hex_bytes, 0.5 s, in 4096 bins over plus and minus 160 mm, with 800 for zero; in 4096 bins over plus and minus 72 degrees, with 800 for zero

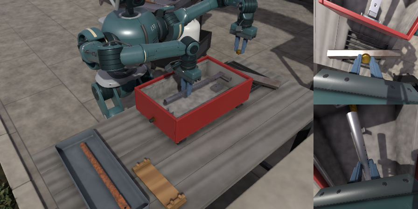R 114 674 934, 0 100 0, -61 0 79, 21. L 385 609 1173, -1 100 0, -71 -1 71, 24. Base. Camera 799, -1 62 78, 100 2 0

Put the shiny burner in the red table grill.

8017F98B17F97FF800FEE800800800800800800FFF800800800
